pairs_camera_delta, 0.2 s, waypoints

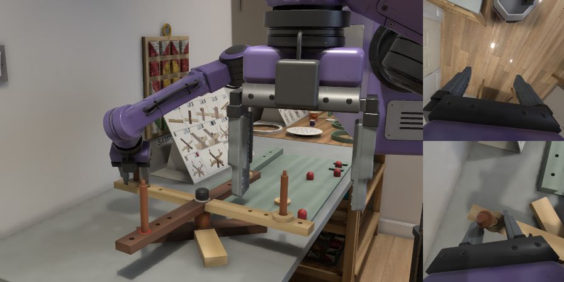R -200 96 1190, 1 66 75, 100 1 -3, 44. L 78 41 403, -1 97 24, 95 8 -31, 94. Base. Camera 490, 0 -97 -24

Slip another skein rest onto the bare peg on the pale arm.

R: position x=+0 y=+0 z=+0 grip=+12 | L: position x=+0 y=+0 z=+0 | base forward=+0 left=+0 turn_left=+0.0
